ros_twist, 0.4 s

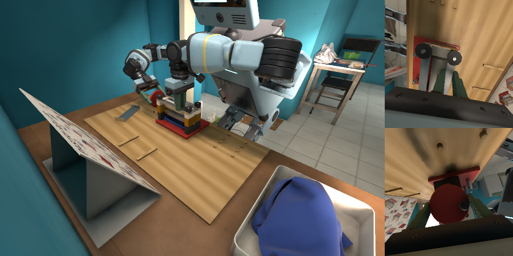R 485 -124 104, -15 83 -53, -98 -18 0, 85. L 480 57 136, 0 -1 -100, 98 18 0, 17. Base. Camera 856 594 470, -53 -64 -55, -78 62 2

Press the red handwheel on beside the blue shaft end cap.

right_twist: {linear: {x: 0.000, y: 0.001, z: 0.000}, angular: {x: 0.00, y: 0.00, z: 0.00}}
right_gripper: {position: 0.098}
left_twist: {linear: {x: 0.000, y: 0.000, z: 0.000}, angular: {x: -0.01, y: 0.00, z: 0.00}}
left_gripper: {position: 0.068}
cmd_vel: {linear: {x: 0.000, y: 0.000}, angular: {z: 0.000}}
